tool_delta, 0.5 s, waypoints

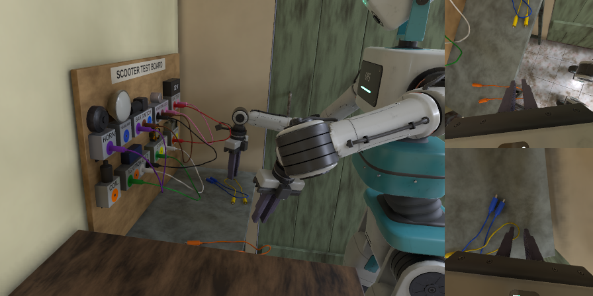R 61 559 1280, -7 100 4, 47 0 88, 26. L 127 507 854, -28 93 25, 93 20 30, 17. Base. Camera 1320, 1 33 95, 100 -3 0

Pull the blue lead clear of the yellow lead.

R499500510500500500478 L612528533489509519500 B500500500
